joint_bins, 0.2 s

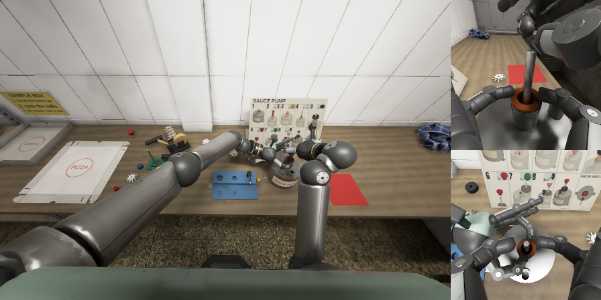R joints 8 -1 2 132 45 -95 37, 558 -291 1083, 72 4 -69, 10 -99 4, 26, tips 0 -23 128, 23 102 130, 0 21 130, -23 102 130. L joints 62 -14 -77 25 -42 50 115, 553 -301 1015, -21 -97 -13, -98 22 0, 30, tips 0 25 129, 23 -103 129, 0 -23 131, -23 -103 129. Torso joints 836. Base. Camera 132 -1 1560, 65 1 -76, 1 -100 0

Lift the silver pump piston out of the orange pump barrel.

126 113 137 124 130 136 109 52 128 128 128 128 128 128 128 128 128 128 128 128 128 128 128 128 128 128 128 59 128 128 128 128 128 128 128 128 128 128 128 128 128 128 128 128
